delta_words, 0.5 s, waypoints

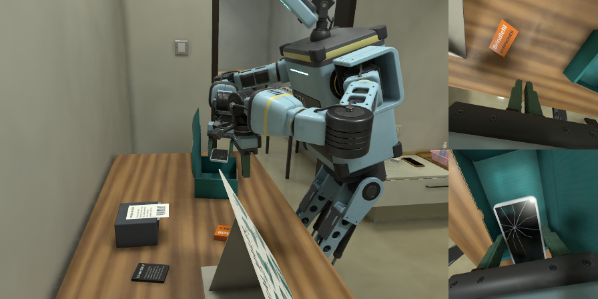R -7 445 1233, -8 100 -2, -100 -8 5, 68. L 73 388 918, 7 100 -1, -16 2 99, 7. Base. Camera 1333, 1 33 95, 100 -2 0

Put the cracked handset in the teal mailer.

R right 1 down 1 near 50 tipaway 1 ccw 1 tipright 2 close 5 L down 1 tipaway 0 open 2 B500500500
